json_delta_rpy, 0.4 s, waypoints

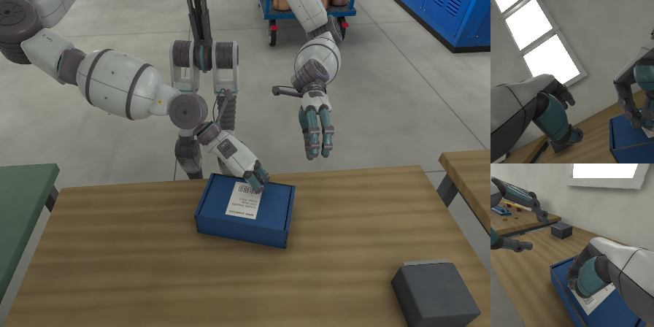R 598 276 904, -18 43 -88, 83 55 10, 0, tips 18 52 150, 31 63 154, 5 63 154. L 566 405 987, 75 8 -66, -65 -11 -75, 59, tips 21 -18 153, 30 -98 155, 5 -98 155. Base. Camera 1181 303 1542, -71 -8 -70, -10 99 -1

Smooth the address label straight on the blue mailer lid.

{"right": {"position": {"x": 3.6, "y": -0.7, "z": 0.1}, "rotation": {"roll": 0.2, "pitch": 0.0, "yaw": 0.0}, "thumb": {"thumb_x": 3.1, "thumb_y": 15.2, "thumb_z": -5.4}, "index": {"index_x": -0.7, "index_y": -10.8, "index_z": -4.3}, "middle": {"middle_x": 0.1, "middle_y": -4.7, "middle_z": -2.9}}, "left": {"position": {"x": -0.1, "y": -0.9, "z": 0.2}, "thumb": {"thumb_x": 0.1, "thumb_y": 0.3, "thumb_z": 0.0}, "index": {"index_x": 0.0, "index_y": -0.2, "index_z": 0.0}, "middle": {"middle_x": 0.0, "middle_y": -0.1, "middle_z": 0.0}}, "base": {"forward": -0.1, "left": -0.1, "turn_left": 0.0}}
